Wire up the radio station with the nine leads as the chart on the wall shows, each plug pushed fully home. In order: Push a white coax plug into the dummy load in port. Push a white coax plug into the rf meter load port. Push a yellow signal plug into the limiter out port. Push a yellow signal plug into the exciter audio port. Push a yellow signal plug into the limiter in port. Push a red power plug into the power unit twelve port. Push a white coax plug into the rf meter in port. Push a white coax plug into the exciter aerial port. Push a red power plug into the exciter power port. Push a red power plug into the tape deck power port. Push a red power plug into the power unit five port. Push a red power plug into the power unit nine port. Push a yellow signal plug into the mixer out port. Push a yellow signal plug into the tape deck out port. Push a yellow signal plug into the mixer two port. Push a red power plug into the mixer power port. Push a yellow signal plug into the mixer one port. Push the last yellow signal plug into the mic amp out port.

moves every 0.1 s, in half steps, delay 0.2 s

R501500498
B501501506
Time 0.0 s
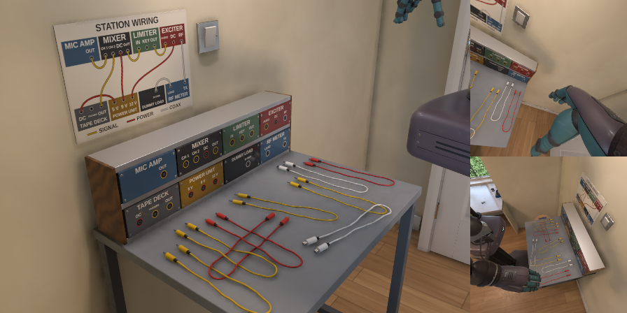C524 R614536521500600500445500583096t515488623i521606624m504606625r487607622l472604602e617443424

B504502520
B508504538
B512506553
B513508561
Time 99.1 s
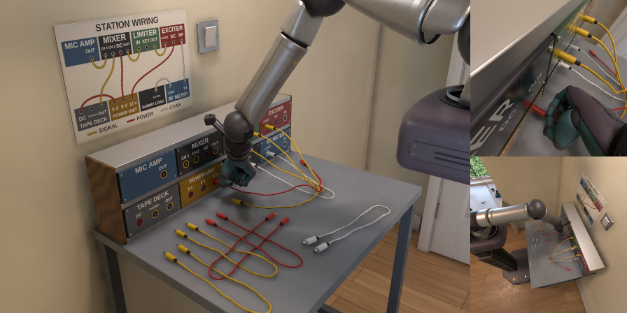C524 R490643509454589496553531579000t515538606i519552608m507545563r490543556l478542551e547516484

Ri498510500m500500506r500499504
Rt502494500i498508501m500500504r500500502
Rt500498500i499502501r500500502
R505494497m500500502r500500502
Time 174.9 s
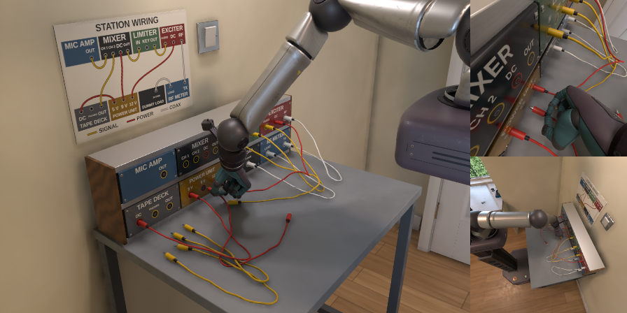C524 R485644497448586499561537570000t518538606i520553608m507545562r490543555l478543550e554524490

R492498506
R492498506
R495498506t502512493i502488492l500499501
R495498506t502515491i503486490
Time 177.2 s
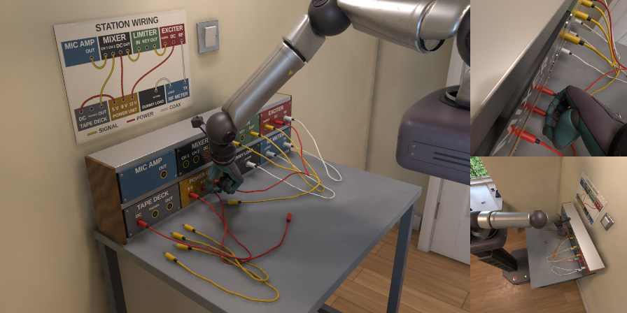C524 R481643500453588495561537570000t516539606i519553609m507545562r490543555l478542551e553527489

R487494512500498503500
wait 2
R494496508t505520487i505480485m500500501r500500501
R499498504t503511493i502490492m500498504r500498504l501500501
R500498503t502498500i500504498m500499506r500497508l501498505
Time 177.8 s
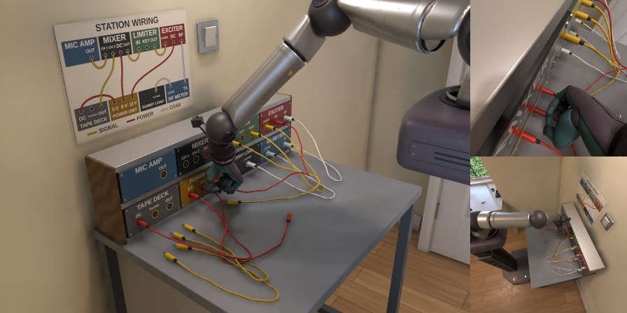C524 R481643500452588495561537570000t516539606i519553609m507545563r490543556l478542551e553527489

Rt502493502i499509499m500500506r500498505l501498508
Rt502492502i498509499m500500506
Rt501494501i498508501m499500506r500500502l500499504
Rt500498499i499507501m499500502
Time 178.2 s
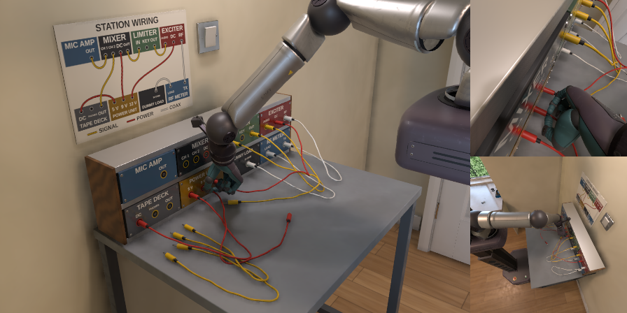C524 R480643500452587495560537570005t518532607i518559607m507544571r490541562l479540558e553526489

R506498505i499507501m500500502r500500502
R516484506i499506501r500500502
R530468505500498500500r500500502
R545460494503492500500m500500501
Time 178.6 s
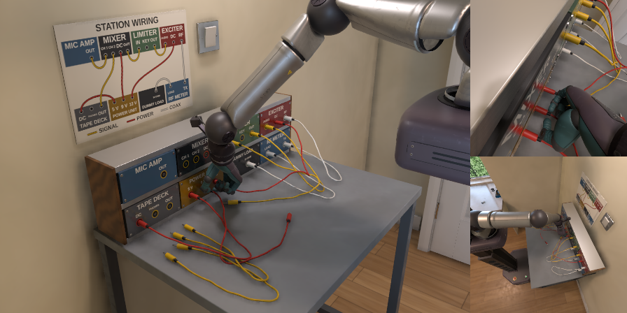C524 R481642500452588495560537570007t518532606i518563607m506544573r490540564l478539559e553526489

R554464480507484501500i500499501e532450514
R550476472513476500500i501497500
R544488477518468500500i501496500
R534496479523462501500
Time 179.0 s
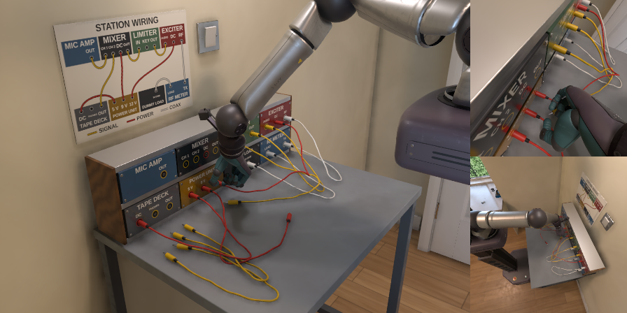C524 R488637498452588495555535576008t518531606i518565608m506544574r490540566l478539559e558518492

R532500480524460499500
R532502480523460501500
R533504483523460501500
R534506485523460501500
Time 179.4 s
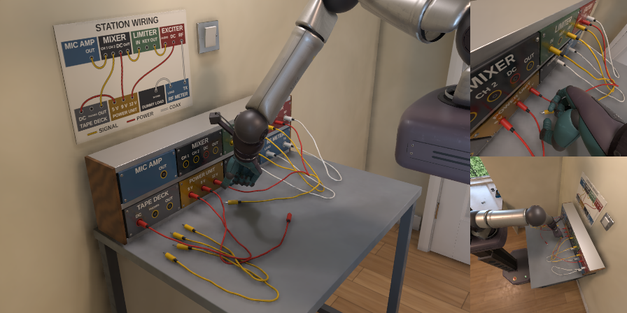C524 R494637495453588496535523591007t518531606i518562608m506544574r490540566l478539559e557514491

R536510486524458499500
R536514489524458499500
R536520491523460501500
R532532493520464501500
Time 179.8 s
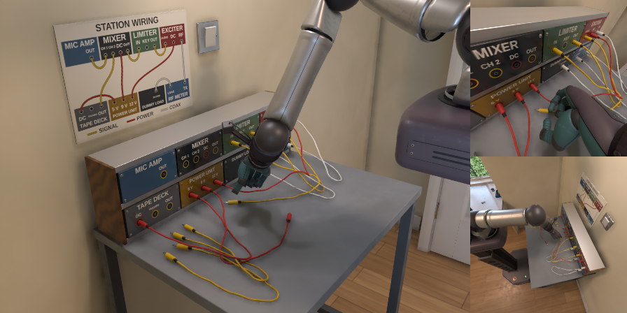C524 R500638493454589497512510599007t518531606i518562608m506544574r490540566l478539559e558514491

R529544493517470501500
R522554495
R515554497507490501500
R507538498
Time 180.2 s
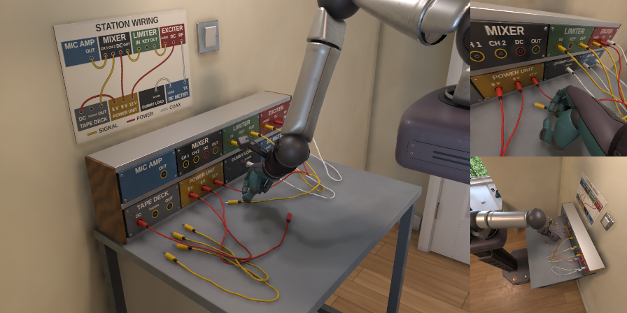C524 R504644492454589497497501600007t518531606i518562608m506544574r490540566l478539559e558521492

hold
R503506500
hold
hold
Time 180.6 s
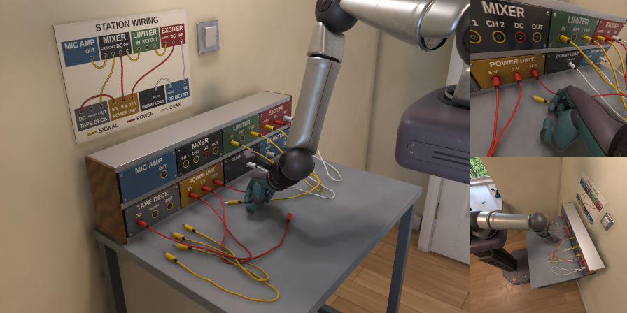C524 R505649492454589498495500600007t518531606i518562608m506544574r490540566l478539559e557526493

hold
R498500512
R495500525500502500500
R491502535e510502506
R490502536
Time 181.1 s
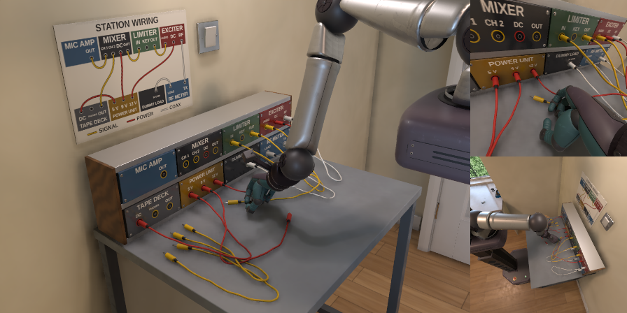C524 R504650493454589498496500600007t518531606i518562608m506544574r490540566l478539559e558526493

R489504535500502500500
R488506529
R487512521
R488516511
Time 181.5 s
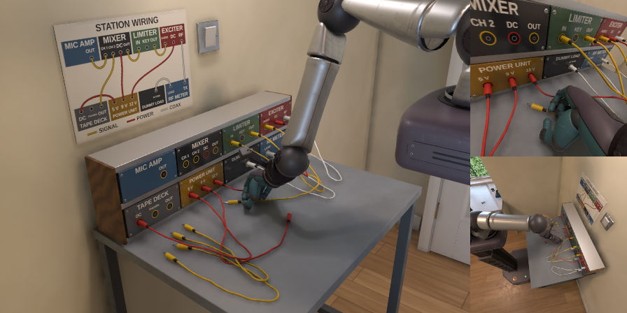C524 R502651500454589499497500600007t518531606i518562608m506544574r490540566l478539559e559526493

R490512505
hold
Rt500499500i500499500
Rt500503499i500496498m500500499r500500499l501500499
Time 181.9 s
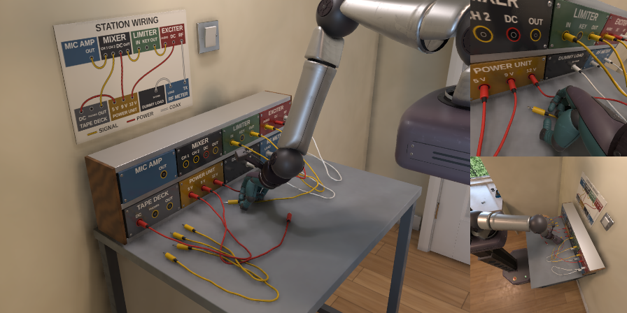C524 R500652501454589499497500600007t518532606i518562608m506544574r490540566l478539559e558528493

Rt501511496i502489495m500500497r500500497l501501498
Rt502518491i503484490l501500497
Rt502518490i503484490m500500497r500500497l501500497
R501498498t501513494i501489494m500500497r500500497l501500498
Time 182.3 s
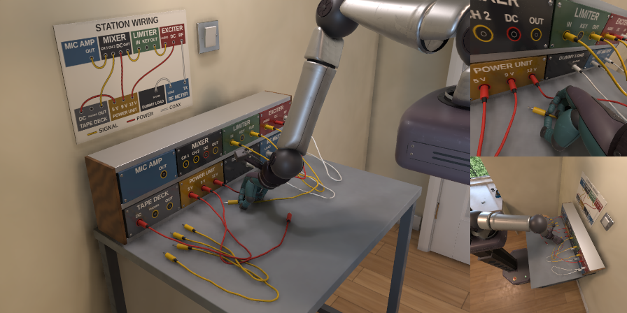C524 R500653501454589499497500600000t518537604i520555605m506544572r490540563l479539557e558528493

Rt501508497i501492497m500500497r500500497l501500498
Rt500505498i500493497m500500497r500500497l500500498
Rt501506497i499492497m500500497l500500498
Ri500492496m500500497r500501497l500500498
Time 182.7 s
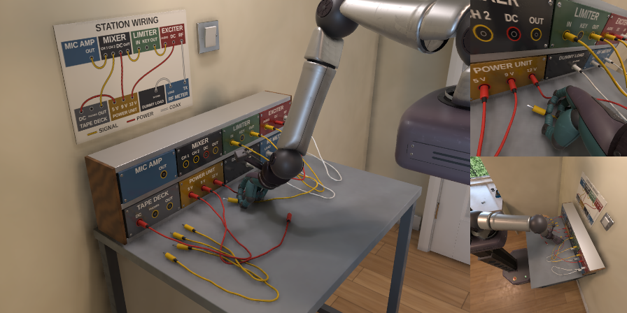C524 R500653501454589499497500600000t518539605i520555606m506544568r490540560l479539554e558528493

hold
Rt501508496i502492496m500500497l500501498
R503496500
R503478500m500501498r499501499
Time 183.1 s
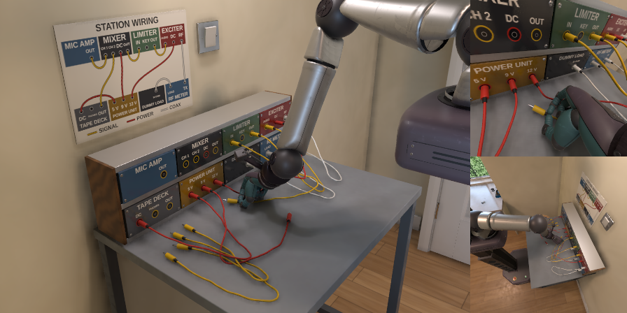C524 R500653501454589499497500600000t518539605i520555607m507544564r491541557l479540552e558528493

R501454498498502499500
R500434500498512496500i500491495m500501499r499501499l500501499
R501426498498522493500
R500422497498534490500t501510495i499490494r500501499
